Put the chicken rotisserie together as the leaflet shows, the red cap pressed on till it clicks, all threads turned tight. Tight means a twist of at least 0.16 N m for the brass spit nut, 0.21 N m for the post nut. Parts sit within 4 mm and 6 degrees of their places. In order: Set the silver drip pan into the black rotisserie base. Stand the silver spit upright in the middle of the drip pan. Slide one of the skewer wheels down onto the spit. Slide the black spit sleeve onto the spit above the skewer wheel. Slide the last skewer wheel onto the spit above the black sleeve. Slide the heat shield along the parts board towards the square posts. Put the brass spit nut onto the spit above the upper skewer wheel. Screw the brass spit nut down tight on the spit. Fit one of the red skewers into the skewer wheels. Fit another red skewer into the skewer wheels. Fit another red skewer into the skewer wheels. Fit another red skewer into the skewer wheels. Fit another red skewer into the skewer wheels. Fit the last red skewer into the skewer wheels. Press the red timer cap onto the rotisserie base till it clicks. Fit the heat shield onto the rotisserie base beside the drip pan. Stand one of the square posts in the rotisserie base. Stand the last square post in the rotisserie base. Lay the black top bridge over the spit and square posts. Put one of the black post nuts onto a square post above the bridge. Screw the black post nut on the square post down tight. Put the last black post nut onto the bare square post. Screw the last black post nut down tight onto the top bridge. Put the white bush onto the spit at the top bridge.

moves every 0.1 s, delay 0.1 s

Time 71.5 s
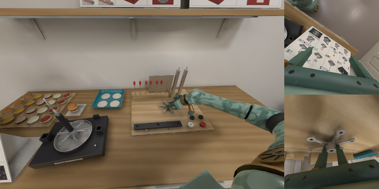C539 R545622374450574545432499426025e616566292 L321548267500600500407500462110e366522217 E477539

R468462492500497500500
R461463488500496500500
R458464486500496500500
R458465484500496500500
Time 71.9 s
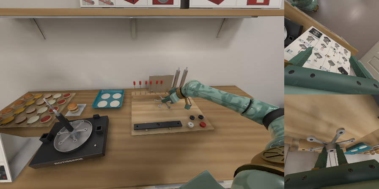C539 R533606371449574543435499424025e613565296 L321548267500600500407500462110e366522217 E477539

R457466483500496500500
R457467483500496501500
R456468482500496501500
R456469481500495500500
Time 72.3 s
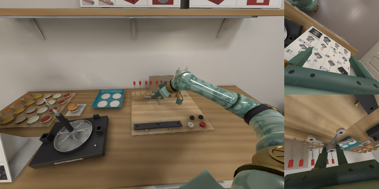C539 R514592364447574541439500421025e604568305 L321548267500600500407500462110e366522217 E477539

R456469481500496500500
R455470480500496501500
R455470480500496501500
R455471479500495500500
